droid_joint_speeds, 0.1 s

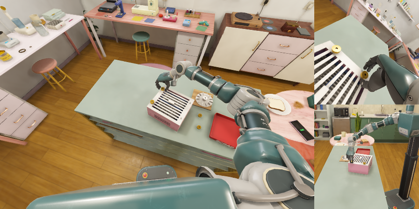R joints 59 36 -71 73 87 -51 -36, 620 -90 133, 0 0 -100, 48 88 0, 32, tips 15 23 124, 24 70 125, 6 70 125, -10 40 66, -21 39 59. Torso joints 822. Base. Head -5 58. Camera 123 -10 728, 53 -4 -85, -9 -100 0

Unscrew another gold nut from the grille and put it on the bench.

[-0.69, -0.08, 0.85, 0.59, -2.05, -0.33, 2.40, 0.66, 0.000, 0.000, 0.000, 0.000, 0.000, 0.000, 0.000, 0.000, 0.000, 0.000, 0.000, 0.000, 0.000, 0.000, 0.000, 0.004, 0.000, 0.000, 0.00, 0.00, 0.00]
